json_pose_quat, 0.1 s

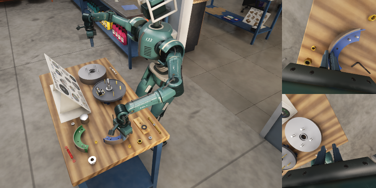R 385 -358 204, -1 1 -100, -33 -95 -1, 22. L 517 450 34, 0 0 -100, 20 -98 0, 6. Base. Camera 767 1065 947, -38 -64 -67, -87 50 1
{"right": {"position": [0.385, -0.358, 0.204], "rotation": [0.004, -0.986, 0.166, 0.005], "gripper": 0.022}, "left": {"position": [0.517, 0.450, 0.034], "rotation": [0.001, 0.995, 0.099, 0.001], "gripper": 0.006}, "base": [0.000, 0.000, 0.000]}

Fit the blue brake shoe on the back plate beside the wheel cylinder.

{"left": {"position": [0.516, 0.445, 0.043], "gripper": 0.000}}
